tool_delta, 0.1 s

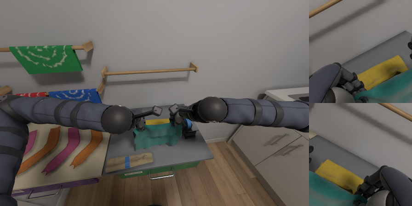R 87 379 315, -23 97 0, -14 -4 99, 2, tips 16 40 123, 21 58 125, 4 56 125, -12 58 121, -28 54 109. L -52 380 295, 22 97 6, 14 3 -99, 1, tips 17 -41 122, 21 -58 125, 4 -56 124, -12 -58 121, -27 -55 109. Base. Head 0 39. Camera 1407, 0 63 78, 100 0 0

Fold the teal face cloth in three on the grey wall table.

R500500500500500500498t501517493i500490496m500496497r500501500l500500500 L500500500500500500499t501485494i499511496m500504498r500500500l500500500 B500500500
